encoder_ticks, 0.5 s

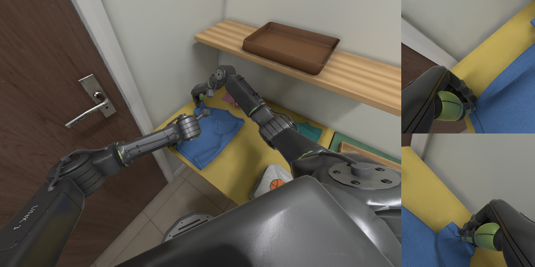R joints 46 28 -27 67 59 -70 -34, 613 -242 49, 1 0 -100, 74 68 0, 0, tips 15 46 125, 22 53 126, 2 49 126, -13 47 121, -28 49 109. L joints 62 -2 -88 85 27 -103 107, 459 -73 33, -1 0 -100, -90 -43 1, 0, tips 14 -40 125, 21 -54 126, 3 -52 126, -12 -47 122, -28 -49 109. Torso joints 368. Base. Head -23 54. Camera 91 -30 587, 54 -23 -81, -39 -92 0
2568,2370,1742,2807,2717,1251,1665,0,15,46,125,22,53,126,2,49,126,-13,47,121,-28,49,109,2752,2025,1051,3010,2356,876,3269,0,14,-40,125,21,-54,126,3,-52,126,-12,-47,122,-28,-49,109,368,0,0,2048,1789,2663

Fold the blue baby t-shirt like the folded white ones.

2528,2423,1766,2921,2720,1216,1735,0,20,81,107,19,33,117,5,38,120,-13,48,122,-28,49,109,2754,2019,1056,3025,2359,855,3274,0,17,-59,119,20,-43,122,4,-45,123,-12,-47,122,-28,-49,109,368,0,0,2048,1788,2663
